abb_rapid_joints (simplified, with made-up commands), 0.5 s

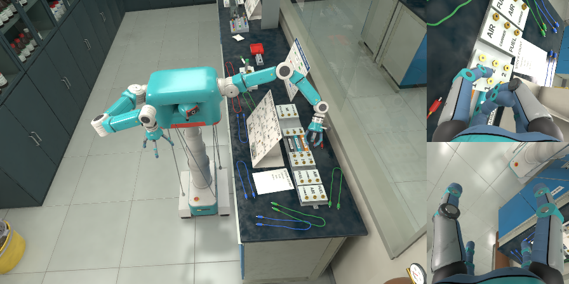R joints 90 43 -52 103 102 -110 -8, 401 -120 1186, 0 0 -100, 0 100 0, 126, tips 0 -73 123, 72 0 123, 0 72 123, -72 0 123. L joints 4 112 -61 72 10 51 -100, 306 718 994, 57 -26 -78, 74 -23 63, 0, tips 0 -14 100, 20 0 123, 0 15 78, -20 0 123. Torso joints 512. Base. Camera 1345 229 2226, -67 -5 -74, 3 100 -8
T_ROB_R: MoveAbsJ [89.7,42.9,-51.7,103.1,102.2,-110.0,-8.2], v10, fine, tool0;
T_ROB_R: g_MoveTo 126.1;
T_ROB_R: Set_thumb [0.0,-72.6,123.2];
T_ROB_R: Set_index [72.4,0.0,123.3];
T_ROB_R: Set_middle [0.0,72.4,123.3];
T_ROB_R: Set_ring [-72.4,0.0,123.3];
T_ROB_L: MoveAbsJ [4.3,111.7,-60.8,71.9,10.4,50.8,-100.4], v10, fine, tool0;
T_ROB_L: g_MoveTo 0.0;
T_ROB_L: Set_thumb [0.0,-14.1,100.5];
T_ROB_L: Set_index [20.2,0.0,123.5];
T_ROB_L: Set_middle [0.0,14.9,78.0];
T_ROB_L: Set_ring [-20.2,0.0,123.5];
Set_torso [512.1];
Set_base [0.0,0.0,0.0];

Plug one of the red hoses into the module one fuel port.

T_ROB_R: Set_thumb [0.0,-72.5,123.2];
T_ROB_L: MoveAbsJ [-5.4,109.5,-74.4,65.3,37.6,56.2,-119.5], v300, fine, tool0;
T_ROB_L: Set_thumb [0.0,-23.3,85.2];
T_ROB_L: Set_index [20.2,0.0,123.4];
T_ROB_L: Set_middle [0.0,17.2,79.2];
T_ROB_L: Set_ring [-20.2,0.0,123.4];
